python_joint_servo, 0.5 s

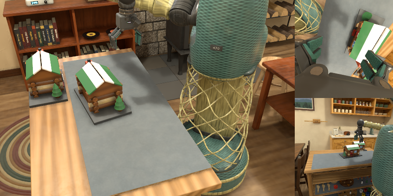R joints 153 81 49 139 108 98 4, 446 -366 263, 5 -4 -100, 78 -62 6, 112. Torso joints 598. Base. Camera 1559 240 851, -75 -34 -57, -41 91 -1
arm.servo_j([2.673, 1.408, 0.858, 2.420, 1.892, 1.711, 0.069])
arm.gripper.move(0.112)
torso.move(0.598)
base.move(0.000, 0.000, 0.000)

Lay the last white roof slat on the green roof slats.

arm.servo_j([2.673, 1.405, 0.858, 2.416, 1.957, 1.712, 0.076])
